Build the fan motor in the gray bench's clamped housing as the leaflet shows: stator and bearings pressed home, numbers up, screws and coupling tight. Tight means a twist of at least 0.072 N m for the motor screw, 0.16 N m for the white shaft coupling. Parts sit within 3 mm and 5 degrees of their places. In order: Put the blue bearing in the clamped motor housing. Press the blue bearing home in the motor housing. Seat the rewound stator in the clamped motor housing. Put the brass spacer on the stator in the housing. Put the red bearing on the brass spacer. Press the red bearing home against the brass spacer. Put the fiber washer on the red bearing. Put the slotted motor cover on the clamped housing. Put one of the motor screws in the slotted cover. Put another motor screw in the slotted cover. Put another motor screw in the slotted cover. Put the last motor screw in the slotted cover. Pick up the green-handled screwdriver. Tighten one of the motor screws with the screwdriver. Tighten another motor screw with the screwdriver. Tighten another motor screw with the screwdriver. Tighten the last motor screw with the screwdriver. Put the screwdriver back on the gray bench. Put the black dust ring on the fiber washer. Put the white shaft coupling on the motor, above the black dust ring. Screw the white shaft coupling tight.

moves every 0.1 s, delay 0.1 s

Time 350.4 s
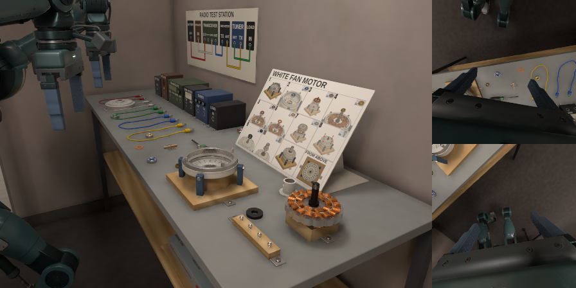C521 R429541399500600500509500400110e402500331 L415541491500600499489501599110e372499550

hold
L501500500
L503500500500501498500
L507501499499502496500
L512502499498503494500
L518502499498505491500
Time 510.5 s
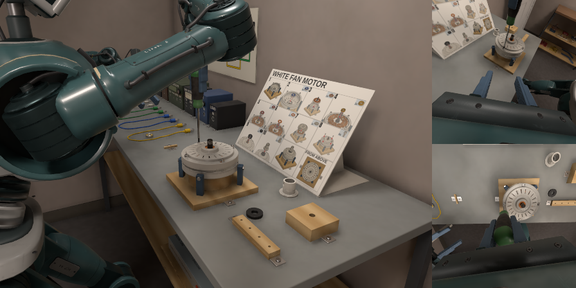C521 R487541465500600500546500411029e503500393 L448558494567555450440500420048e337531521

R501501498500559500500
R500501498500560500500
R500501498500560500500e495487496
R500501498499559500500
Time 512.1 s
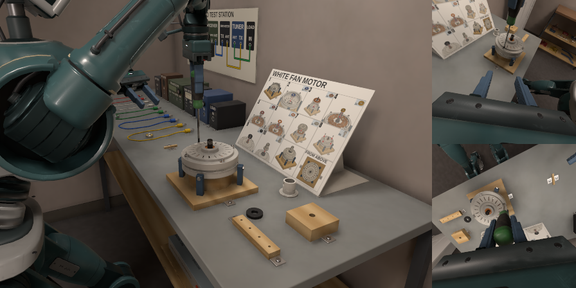C521 R486541465500600501490499599029e487477390 L448558494567555450440500420048e337531521

R500503500498555500500
R501503500498535500500
R500503499
R500503499498502499500
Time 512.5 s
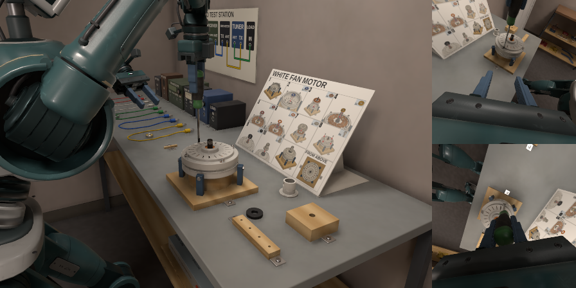C521 R486541465499600501542499591029e483473391 L448558494567555450440500420048e337531521

hold
hold
R500497498
R500491498499495500500
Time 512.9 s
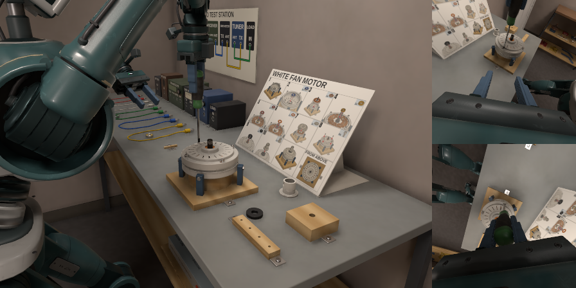C521 R486541465500600501542499591029e482473391 L448558494567555450440500420048e337531521

R500491498499475500500
R499496499499453500500
R500500499500443500500e515511498
R501500499500440501500
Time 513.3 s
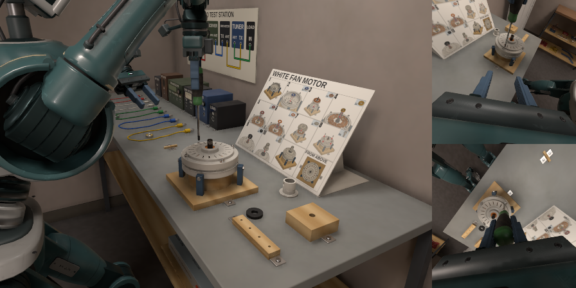C521 R486539464500600499487501599029e487476390 L448558494567555450440500420048e337531521

R500500499500440501500
R501500499501440500500
R501500499501442500500e513513498
R501500500500441500500
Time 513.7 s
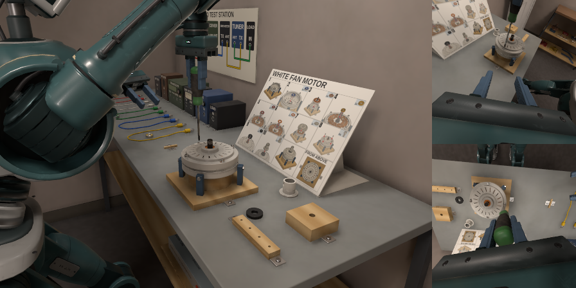C521 R486539464500600500415500553029e493483389 L448558494567555450440500420048e337531521

R501500500500441500500
R502501501500440501500e510514502
R502501501500440501500
R501500501500441500500
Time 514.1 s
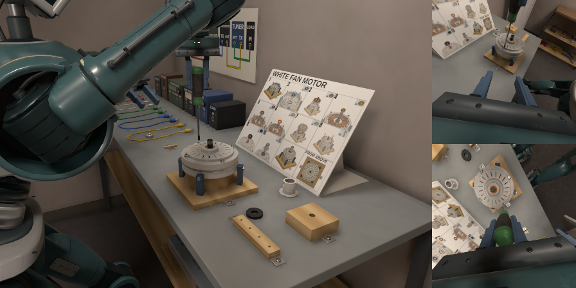C521 R487539464500600500405500468029e498489390 L448558494567555450440500420048e337531521

R501500501500441500500
R501500501500441500500
R501500501500440500500e505511503
R500500502500441500500
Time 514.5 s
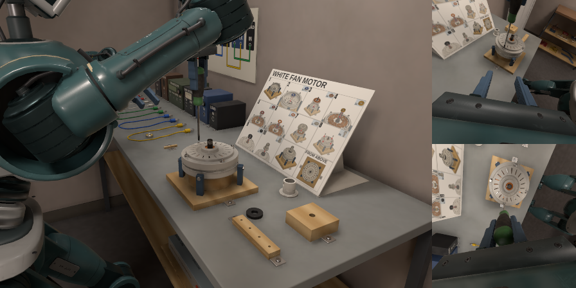C521 R487539464500600500464500407029e501495391 L448558494567555450440500420048e337531521

R499500502500440500500
R499501502500440500500
R499501501500441500500
R499501501499441500500e502508504
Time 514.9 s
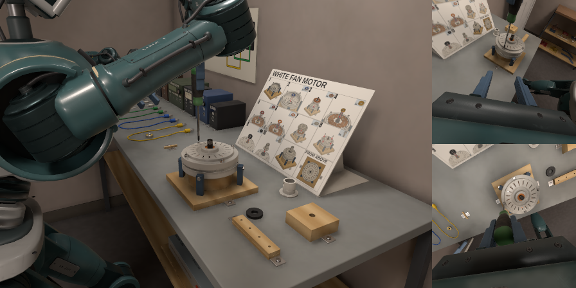C521 R487540465500600500549500413029e503500393 L448558494567555450440500420048e337531521

R499500501499440500500
R499500501500444500500
R499504501500464500500
R499506500500490500500
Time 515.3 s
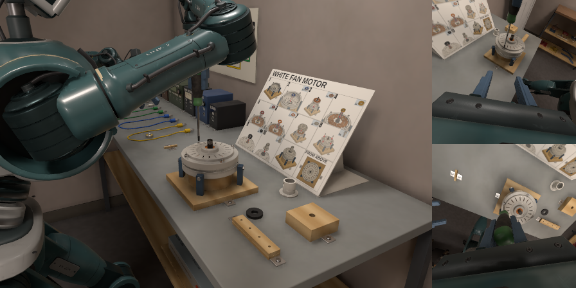C521 R487540465500600500595500468029e504503395 L448558494567555450440500420048e337531521

R500505499500522500500
R501502499500547500500
R501501499500557500500e497489496
R501501499500559500500
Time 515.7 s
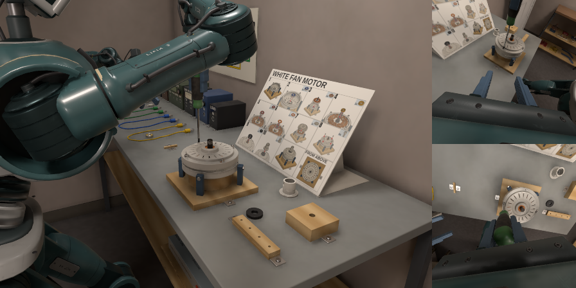C521 R487542465500600500565500424029e503501394 L448558494567555450440500420048e337531521

R501501498500560500500
R501501498500561500500
R500501498500560500500e496488496
R500501498499560500500
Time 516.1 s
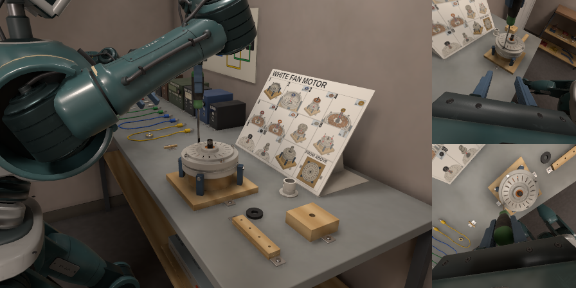C521 R487541465500600500482500402029e502497392 L448558494567555450440500420048e337531521

R500501498499559500500
R499501498500559500500
R499501498500560500500e492485497
R499502499499560500500
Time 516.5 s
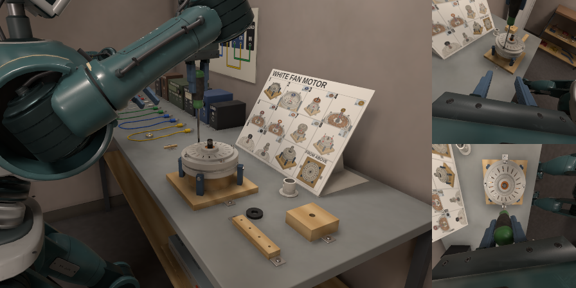C521 R487541464500600500413500451029e500491390 L448558494567555450440500420048e337531521

R499502499499559500500
R498502499499559500500
R498502499499560500500e488484500
R498502500499560500500
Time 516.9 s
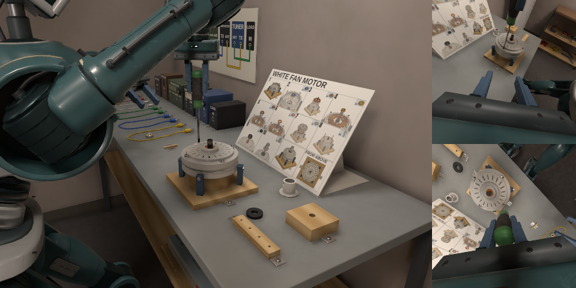C521 R486541464500600501407499536029e496485389 L448558494567555450440500420048e337531521

R499502500499559500500
R499502501498560500500
R499502501498559500500
R499503500498559499500
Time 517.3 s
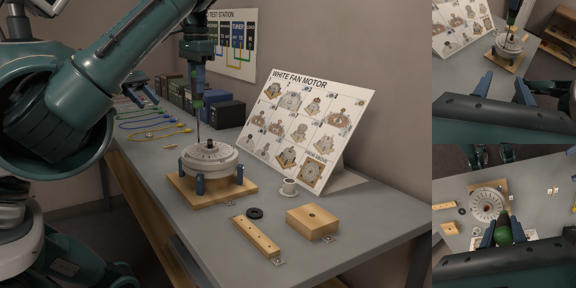C521 R486541465499600501469499595029e490479390 L448558494567555450440500420048e337531521

R500503500499559499500e481485504
R500503500499556500500
R501503500498536500500
hold
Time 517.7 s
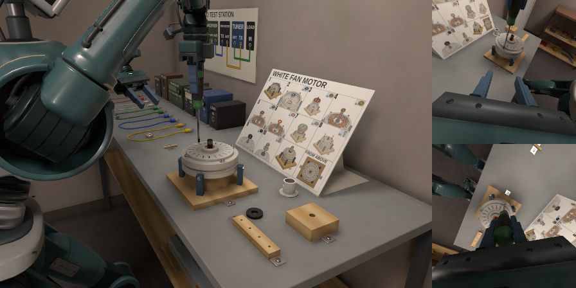C521 R486541465499600501541499591029e484474391 L448558494567555450440500420048e337531521

R500503499
hold
R500502499
R500497499
R500491498498495499500
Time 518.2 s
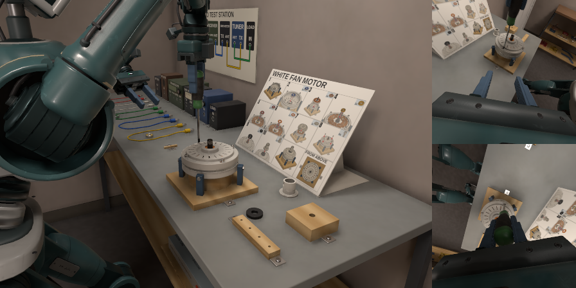C521 R486541465499600501542500591029e483474391 L448558494567555450440500420048e337531521

R500491498499475499500
R499496499500453500500
R500500499500442501500
R501500499500441501500e515513498
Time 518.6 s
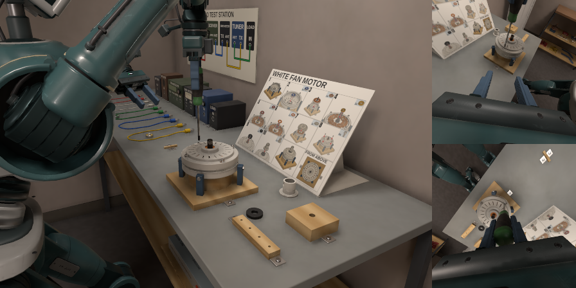C521 R486539464500600499486501599029e488478390 L448558494567555450440500420048e337531521

R500500499500442501500
R500500500500440500500
R501500500500440500500
R502500500500440501500
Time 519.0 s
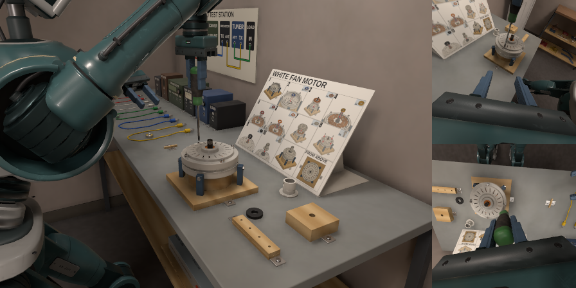C521 R486539464500600499415501553029e494484390 L448558494567555450440500420048e337531521

R502500500500441501500e511513500
R501501500501441501500
R500500500500440500500
R501501501500440500500
